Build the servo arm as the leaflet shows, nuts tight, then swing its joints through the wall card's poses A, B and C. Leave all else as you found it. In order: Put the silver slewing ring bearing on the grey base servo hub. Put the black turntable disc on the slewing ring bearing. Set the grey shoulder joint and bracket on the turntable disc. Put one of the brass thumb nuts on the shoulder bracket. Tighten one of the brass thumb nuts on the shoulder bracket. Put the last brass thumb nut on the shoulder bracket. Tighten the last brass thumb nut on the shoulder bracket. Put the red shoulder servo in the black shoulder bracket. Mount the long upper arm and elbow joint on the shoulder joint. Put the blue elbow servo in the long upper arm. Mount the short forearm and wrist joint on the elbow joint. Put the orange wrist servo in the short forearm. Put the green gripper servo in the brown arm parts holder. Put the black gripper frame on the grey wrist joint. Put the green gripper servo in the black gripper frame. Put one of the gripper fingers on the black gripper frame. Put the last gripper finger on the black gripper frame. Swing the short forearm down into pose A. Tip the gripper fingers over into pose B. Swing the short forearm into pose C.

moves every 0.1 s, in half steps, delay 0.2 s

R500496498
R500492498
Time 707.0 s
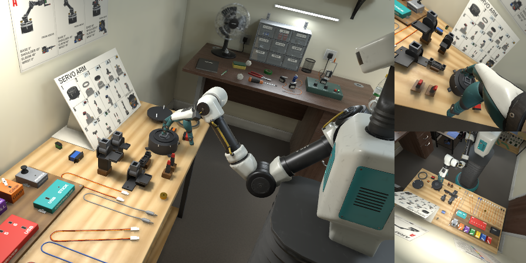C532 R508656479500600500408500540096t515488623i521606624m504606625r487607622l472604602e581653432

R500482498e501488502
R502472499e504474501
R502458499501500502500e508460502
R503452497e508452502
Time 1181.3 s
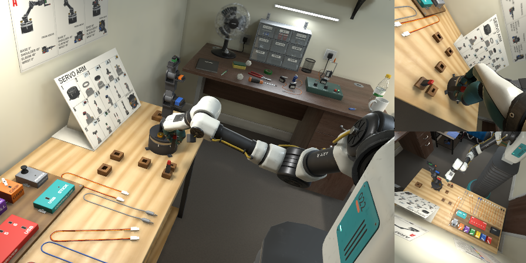C532 R504645471508594534403499526003t515533624i516556626m506545563r490543556l478542551e593616415

R503378521500502500500
R505380522
R504380526500504500500
R503380530
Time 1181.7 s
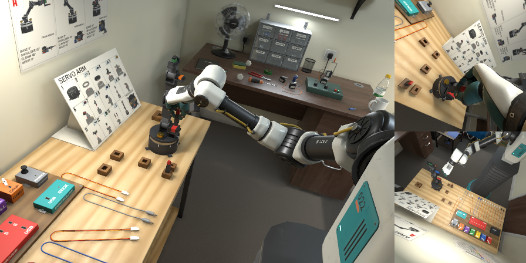C532 R504624475509594534404499527003t515533624i516556626m506545563r490543556l478542551e591605424

R500384533
R499386537502502500500
R496388542
R490390549502502500500
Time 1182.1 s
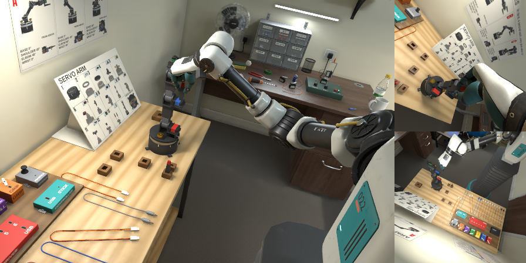C532 R505601482509594533404499529003t515533624i516556626m506545563r490543556l478542551e581596428

R484396558502502500500
R477404562
R475422562502502500500
R474444556
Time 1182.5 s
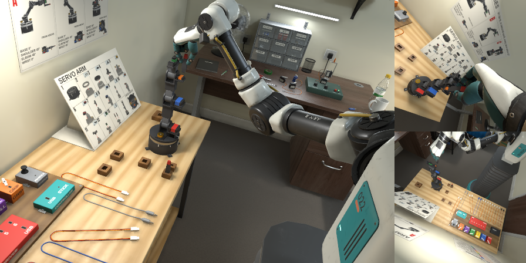C532 R502580493509594534405499530003t515533624i516556626m506545563r490543556l478542551e560582427

R477472544502502499500
R481494535
R489516520
R496528509
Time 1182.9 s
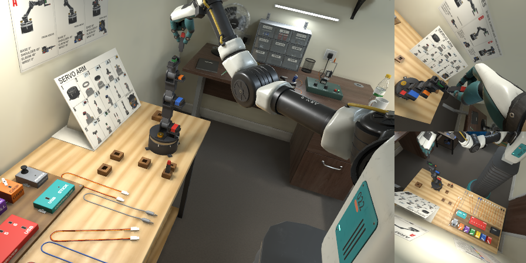C532 R497571504510594533405499531003t515533624i516556626m506545563r490543556l478542551e548564424

R502522500
R502508499
hold
hold
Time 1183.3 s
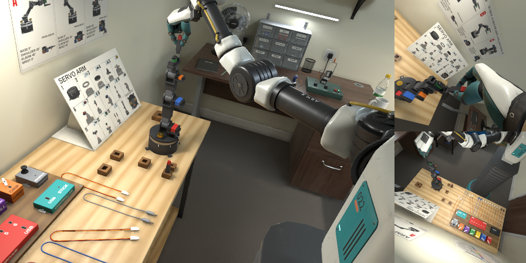C532 R496575506510594534405499531003t515533624i516556626m506545563r490543556l478542551e549566424

hold
hold
hold
R505498495
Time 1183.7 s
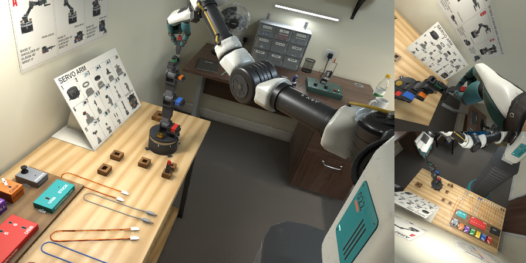C532 R496575506510594534405499531003t515533624i516556626m506545563r490543556l478542551e549566424

hold
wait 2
R501496494
R499502494502500500500
R499506494
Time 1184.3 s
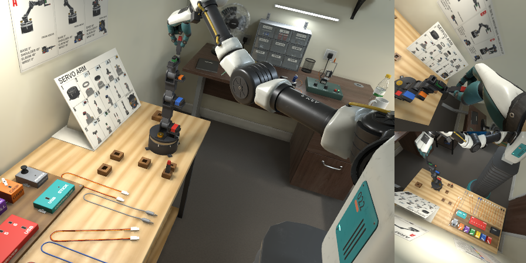C532 R496576506510594534405499531003t515533624i516556626m506545563r490543556l478542551e549567424

R501508496
R503506497
R503506497
R503506497
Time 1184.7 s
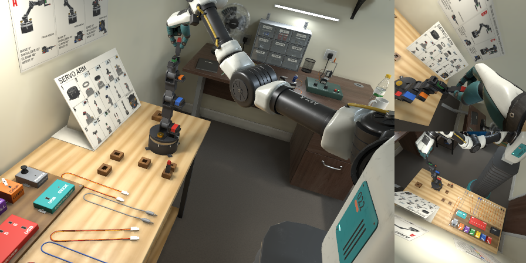C532 R496577506510593535405499531003t515533624i516556626m506545563r490543556l478542551e550569424

R503506495
R503508495
R503508497
R503506497
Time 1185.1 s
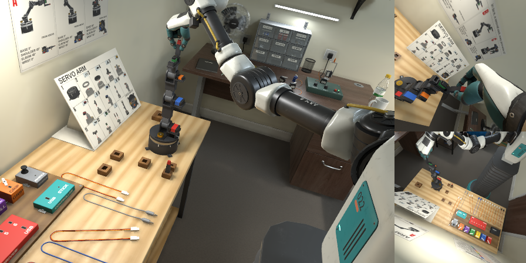C532 R496579506510593535405499531003t515533624i516556626m506545563r490543556l478542551e550572424

R503506497
R503504497
R503504497
hold
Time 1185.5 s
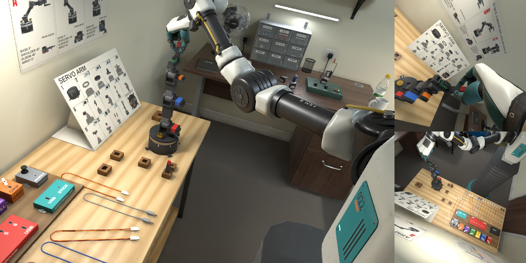C532 R496581506510593535405499531003t515533624i516556626m506545563r490543556l478542551e551573424

R501502496500500500500
hold
R503496497t503518494
hold
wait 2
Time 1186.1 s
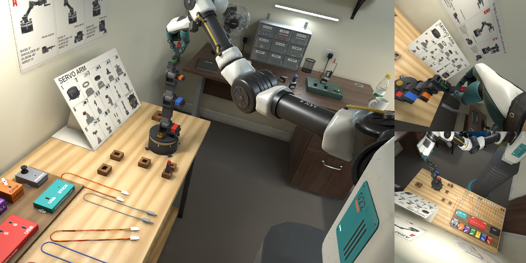C532 R496581506510593535405498531003t515533624i516556626m506545563r490543556l478542551e551573424

hold
Rt502513496i502487495
Rt501504499i501496499
Rt500499500i500501500
Rt500497500i500503500
Rt500495500i499506500m500500501
Rt500489500i499513499m500500502r500499502l500500503
Rt500493500i499511499m500499507r500498506l501498505
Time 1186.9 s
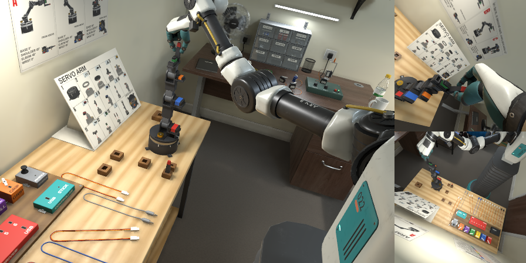C532 R496581506510593535405499531007t515530624i516559626m506545563r490543556l478542551e551573424

Rt500497500i500506500m500499504r500498504l501497505
Rt500501500m500499508r500498506l501498504
Rr500499505l500500503
Ri500499500m500500505l500500502
